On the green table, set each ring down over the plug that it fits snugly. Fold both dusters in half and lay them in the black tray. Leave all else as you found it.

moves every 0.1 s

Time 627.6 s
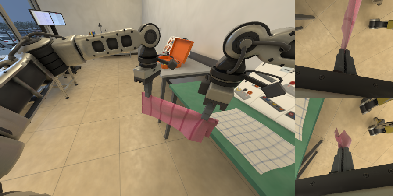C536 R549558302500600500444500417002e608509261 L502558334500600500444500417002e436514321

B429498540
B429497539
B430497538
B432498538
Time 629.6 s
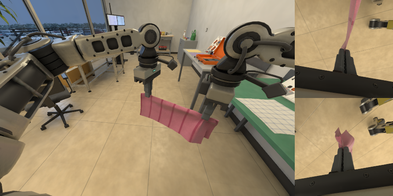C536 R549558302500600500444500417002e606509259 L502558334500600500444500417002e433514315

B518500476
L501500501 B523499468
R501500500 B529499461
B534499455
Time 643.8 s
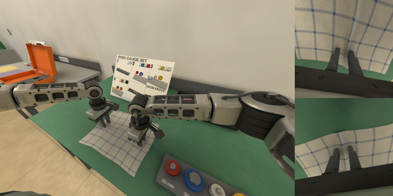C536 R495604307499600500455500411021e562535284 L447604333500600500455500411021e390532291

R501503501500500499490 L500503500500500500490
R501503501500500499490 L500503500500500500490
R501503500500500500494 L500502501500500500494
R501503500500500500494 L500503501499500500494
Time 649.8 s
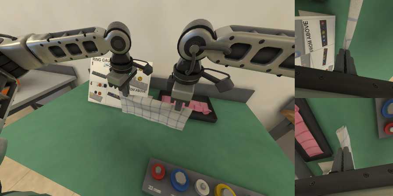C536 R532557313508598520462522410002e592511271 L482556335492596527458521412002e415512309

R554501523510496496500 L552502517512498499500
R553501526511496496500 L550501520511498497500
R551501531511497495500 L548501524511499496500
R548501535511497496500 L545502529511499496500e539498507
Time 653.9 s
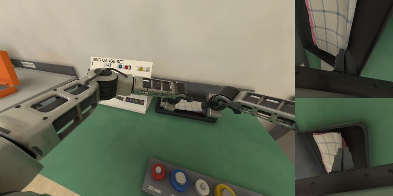C536 R584598349512586549479550416011e610537260 L531599363495585553468549419014e466534317

hold
hold
R500499497 L500498498
R499496494 L499495494
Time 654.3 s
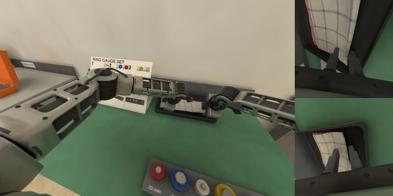C536 R584598349512587549479550416024e610537259 L531598363495585553468549419024e466534317

R497485487497500501500 L497485487497499501500
R495471478491500502500 L494472478492498502500
R494462476489500503513 L494462476489498502512
R495460482490500503500 L495460483490498500500
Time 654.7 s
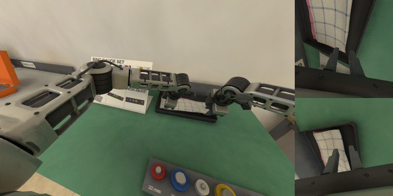C536 R582587341510591540478541412037e613531257 L529587355492589544469540414036e463528318

R493464478490500502520 L493464478490498498520e489480501
R487470461489500502500 L488470461488498498500e481482501
R484478451490500502513 L484478451488499498514e477487501
R486487453491500502500 L485487453490499498500e479494501
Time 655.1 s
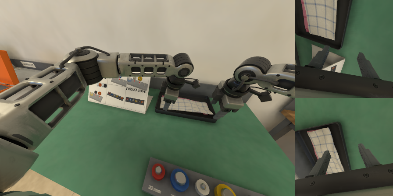C536 R577574326507596526477527407070e615523253 L524574340494595529472527408070e456520318

R490494467493500502500 L489494467493499499500
R495498485 L495498485496499500500
hold
hold
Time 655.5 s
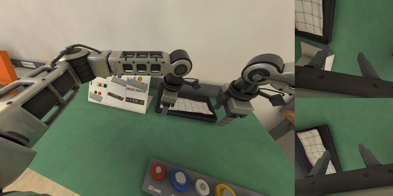C536 R574572317505598521476521405070e617522250 L521572331495597523474521406070e452520318

L500501500
hold
hold
hold
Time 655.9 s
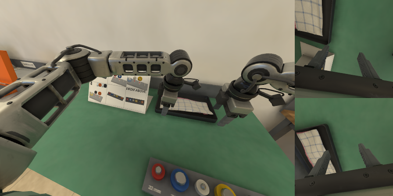C536 R574572317505598520476521405070e617522250 L521572331495597523474521406070e452520318

hold
hold
hold
hold
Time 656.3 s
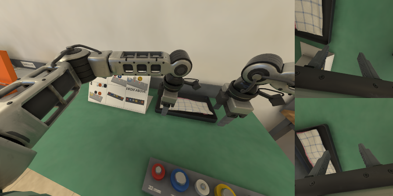C536 R574572317505598520476521405070e617522250 L521572331495597523474521406070e452520318

done
